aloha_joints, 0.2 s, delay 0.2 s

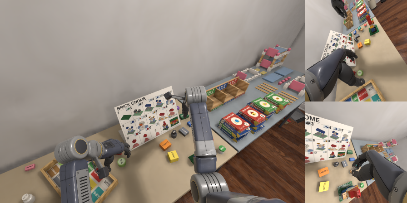R joints -1 39 5 81 -14 -84 15, 616 -257 316, 0 -1 -100, 93 -37 0, 8, tips 15 36 124, 23 60 125, 6 58 124, -10 43 55, -22 42 50. L joints -50 20 53 107 14 -97 -51, 440 81 265, 0 0 -100, -62 79 0, 75, tips 15 -2 124, 24 -92 125, 6 -92 125, -10 -41 66, -21 -40 59. Torso joints 742. Base. Camera 119 -12 852, 75 -12 -65, -15 -99 0
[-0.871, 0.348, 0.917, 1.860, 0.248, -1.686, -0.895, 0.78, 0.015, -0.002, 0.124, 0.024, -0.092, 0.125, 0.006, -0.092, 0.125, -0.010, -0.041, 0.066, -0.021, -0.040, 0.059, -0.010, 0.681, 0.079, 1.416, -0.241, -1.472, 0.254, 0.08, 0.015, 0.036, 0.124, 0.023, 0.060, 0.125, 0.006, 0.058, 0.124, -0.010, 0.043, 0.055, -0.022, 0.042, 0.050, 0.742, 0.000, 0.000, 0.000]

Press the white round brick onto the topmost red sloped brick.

[-0.870, 0.349, 0.916, 1.858, 0.247, -1.686, -0.896, 0.78, 0.015, -0.002, 0.124, 0.024, -0.091, 0.125, 0.006, -0.092, 0.125, -0.010, -0.041, 0.066, -0.021, -0.040, 0.059, 0.144, 0.527, 0.127, 1.537, 0.033, -1.418, -0.155, 0.00, 0.017, 0.045, 0.121, 0.022, 0.053, 0.123, 0.005, 0.054, 0.123, -0.011, 0.043, 0.056, -0.022, 0.042, 0.050, 0.742, 0.000, 0.000, 0.000]
